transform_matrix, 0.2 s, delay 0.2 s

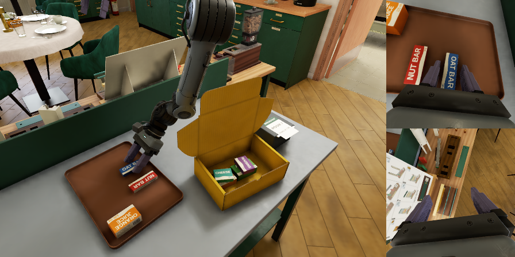R 571 -22 369, 20 46 -86, 95 -30 6, 94. L 266 516 24, 49 52 -70, 73 -68 0, 49. Base. Camera -7 1041 628, 10 -77 -63, -99 -13 0
right matrix: 0.230 0.953 0.198 0.571 0.836 -0.298 0.462 -0.022 0.499 0.060 -0.865 0.369; gripper: 0.094
left matrix: 0.481 0.730 0.486 0.266 0.513 -0.684 0.518 0.516 0.711 0.000 -0.704 0.024; gripper: 0.049
base: 0.000 0.000 0.000

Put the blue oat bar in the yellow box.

left matrix: 0.481 0.730 0.486 0.266 0.514 -0.684 0.518 0.516 0.710 0.000 -0.704 0.024; gripper: 0.043
